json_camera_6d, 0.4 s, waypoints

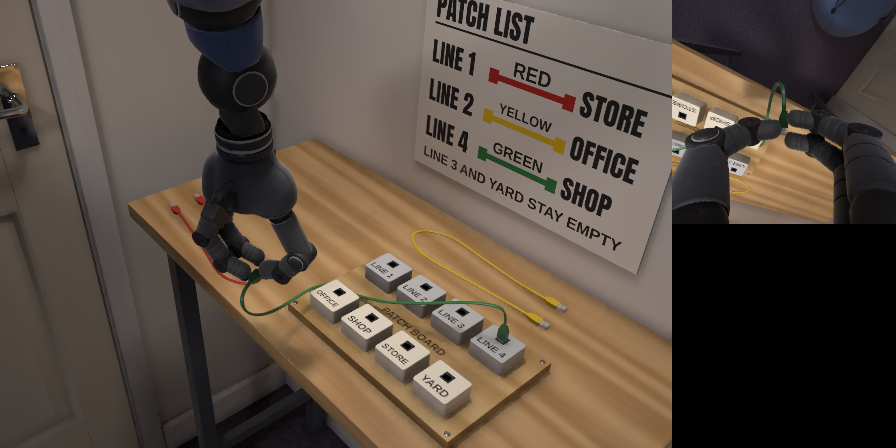R -95 59 802, 1 78 63, -90 -27 35, 4, tips 0 -14 159, 15 13 160, -15 12 160. Base. Camera 605, 1 -83 -55
{"arm": {"position": [-0.095, 0.059, 0.802], "rotation": [-0.438, 0.564, -0.700, -0.899, -0.270, 0.345], "gripper": 0.004, "thumb": [0.000, -0.014, 0.159], "index": [0.015, 0.013, 0.160], "middle": [-0.015, 0.012, 0.160]}, "base": [0.000, 0.000, 0.000]}

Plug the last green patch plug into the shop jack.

{"arm": {"position": [-0.067, 0.111, 0.760], "rotation": [-0.682, 0.421, -0.598, -0.732, -0.389, 0.560], "gripper": 0.000, "thumb": [0.000, -0.008, 0.156], "index": [0.015, 0.008, 0.157], "middle": [-0.015, 0.008, 0.158]}, "base": [0.000, 0.000, 0.000]}
